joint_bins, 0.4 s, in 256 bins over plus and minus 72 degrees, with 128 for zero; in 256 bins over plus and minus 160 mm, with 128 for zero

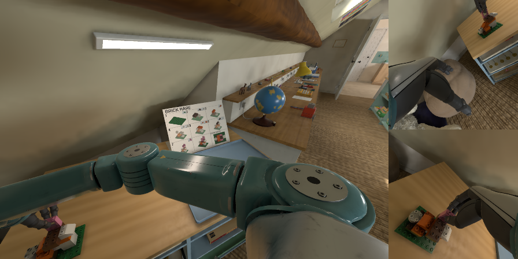R joints 92 -3 -86 58 42 -89 91, 648 -1 123, -1 1 -100, 87 -49 -1, 10, tips 15 33 124, 24 58 125, 7 58 125. L joints -3 64 34 123 75 -80 2, 430 419 193, 0 0 -100, -96 29 0, 96, tips 15 12 123, 21 -106 124, 4 -106 125. Torso joints 210. Base. Head -55 30. Camera 161 -74 567, 49 -71 -51, -82 -57 0

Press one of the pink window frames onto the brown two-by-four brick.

129 128 129 129 129 126 127 42 126 109 134 130 139 131 128 137 132 128 128 128 128 128 128 128 255 128 128 128 128 128 128 128 128 128 128 128 128 128 128 128
